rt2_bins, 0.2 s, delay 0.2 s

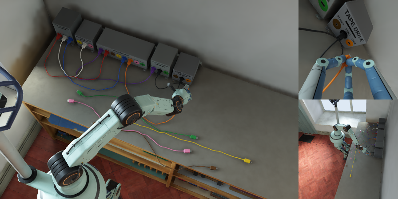R 648 -356 904, 80 -9 -59, 19 -89 40, 6, tips 0 -14 145, 1 2 140, -13 9 146. Base. Camera -206 -454 2512, 41 15 -90, 36 -93 0

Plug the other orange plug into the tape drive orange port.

0 134 129 122 128 129 130 233 128 127 128 128 128 128 127 127 127 128 128 128
